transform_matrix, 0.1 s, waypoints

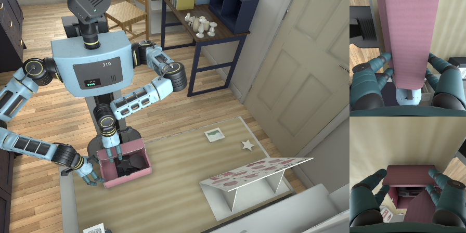R 417 -135 89, 0 36 -93, -100 1 0, 79, tips 19 -48 131, 19 48 131, -19 48 131, -19 -48 131. L 413 -37 210, 9 -1 -100, 100 -2 9, 61, tips 19 38 131, 19 -39 131, -19 -39 131, -19 38 131. Base. Camera 931 -46 1051, -56 31 -77, 40 91 8
right matrix: -0.011 -1.000 0.003 0.417 -0.934 0.011 0.358 -0.135 -0.358 0.001 -0.934 0.089; gripper: 0.079; thumb: 0.019 -0.048 0.131; index: 0.019 0.048 0.131; middle: -0.019 0.048 0.131; ring: -0.019 -0.048 0.131
left matrix: 0.020 0.996 0.086 0.413 1.000 -0.020 -0.006 -0.037 -0.004 0.086 -0.996 0.210; gripper: 0.061; thumb: 0.019 0.038 0.131; index: 0.019 -0.039 0.131; middle: -0.019 -0.039 0.131; ring: -0.019 0.038 0.131
base: 0.000 0.000 0.000

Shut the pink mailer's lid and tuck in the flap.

right matrix: -0.007 -1.000 -0.002 0.416 -0.938 0.006 0.348 -0.133 -0.348 0.005 -0.938 0.081; gripper: 0.080; middle: -0.019 0.052 0.131; ring: -0.019 -0.048 0.133
left matrix: 0.020 0.998 -0.052 0.436 1.000 -0.020 -0.005 -0.037 -0.006 -0.052 -0.999 0.164; gripper: 0.060; index: 0.019 -0.038 0.131; middle: -0.019 -0.038 0.131
